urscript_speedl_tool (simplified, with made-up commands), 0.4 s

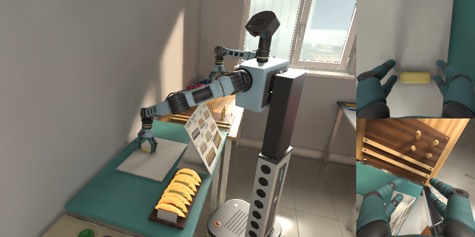R 288 481 1676, 0 100 0, 100 0 8, 53, tips 19 -35 131, 19 35 131, -19 35 131, -19 -35 131. L -184 759 1206, -7 98 -20, -93 1 36, 80, tips 19 48 131, 19 -48 131, -19 -48 131, -19 48 131. Base. Camera 1629, 0 42 91, 100 -1 0

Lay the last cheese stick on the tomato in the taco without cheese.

right: speedl(in_tool([0.000, 0.000, 0.000, 0.00, 0.00, 0.00]), a=5)
right: rq_move(133)
right: set_thumb([0.000, 0.000, 0.000])
right: set_index([0.000, 0.000, 0.000])
right: set_middle([0.000, 0.000, 0.000])
right: set_ring([0.000, 0.000, 0.000])
left: speedl(in_tool([0.000, 0.000, 0.000, 0.00, 0.00, 0.00]), a=5)
left: rq_move(72)
left: set_thumb([0.000, 0.000, 0.000])
left: set_index([0.000, 0.000, 0.000])
left: set_middle([0.000, 0.000, 0.000])
left: set_ring([0.000, 0.000, 0.000])
set_base([0.000, 0.000, 0.000])
